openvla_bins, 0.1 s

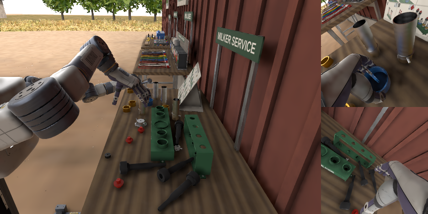R -116 -19 762, -1 90 43, 100 0 4, 96, tips 15 -12 123, 21 106 124, 4 106 125, -13 107 122, -28 104 102. L -93 -50 1513, 24 90 36, -23 41 -88, 69, tips 15 -5 124, 21 -89 126, 4 -89 125, -12 -86 122, -27 -89 109. Base. Camera 641, 1 -90 -43

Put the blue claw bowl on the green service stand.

128 128 128 128 128 128 255 128 128 128 128 128 128 128 128 128 128 128 128 128 128 128 128 128 128 128 128 128 137 128 123 128 128 130 128 128 129 128 128 128 128 128 128 128 128 128 128
